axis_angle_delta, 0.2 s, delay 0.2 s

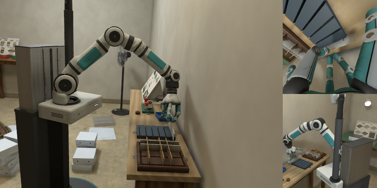R 610 213 81, 14 -35 -93, 94 35 1, 12, tips 0 -14 147, 112 -36 129, 8 11 146, -9 12 146, -112 -36 129. Base. Camera 798 -960 551, -30 92 -27, 94 33 7

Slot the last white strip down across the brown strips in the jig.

position: 0.0 0.1 -0.4; rotation: -0.10 0.84 0.53 0.7; gripper: 1.3; thumb: 0.0 0.0 0.0; index: 0.0 0.0 0.0; middle: 0.1 0.0 0.0; ring: 0.0 0.0 0.0; little: 0.0 0.0 0.0
